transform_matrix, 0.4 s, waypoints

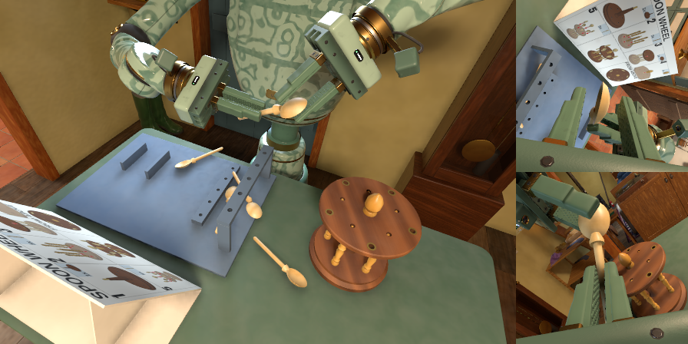R 447 66 324, -7 99 -11, 90 1 -44, 8. L 462 129 361, 52 -52 -68, 31 -62 72, 34. Camera 833 224 581, -68 -25 -69, -41 91 6
right matrix: 0.432 0.900 -0.065 0.447 0.129 0.010 0.992 0.066 0.893 -0.437 -0.112 0.324; gripper: 0.008
left matrix: 0.793 0.310 0.524 0.462 0.586 -0.623 -0.518 0.129 0.166 0.718 -0.676 0.361; gripper: 0.034

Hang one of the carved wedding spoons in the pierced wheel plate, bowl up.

right matrix: 0.431 0.900 -0.066 0.447 0.129 0.011 0.992 0.067 0.893 -0.436 -0.112 0.324; gripper: 0.000
left matrix: 0.793 0.310 0.524 0.465 0.586 -0.621 -0.520 0.127 0.164 0.720 -0.675 0.356
